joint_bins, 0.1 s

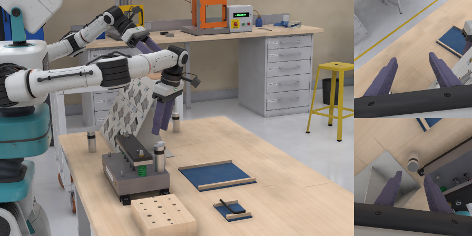R joints 98 14 -95 65 -67 92 -94, 505 -45 130, -22 14 -97, -58 -81 1, 50. L joints 93 61 -65 114 81 -70 -153, 556 193 322, 67 -37 -64, -48 -88 0, 72. Torso joints 375. Base. Camera 307 -1744 636, 14 95 -27, 99 -16 -3

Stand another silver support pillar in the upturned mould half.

128 128 128 129 128 127 128 101 128 128 128 128 128 128 128 143 128 128 128 128
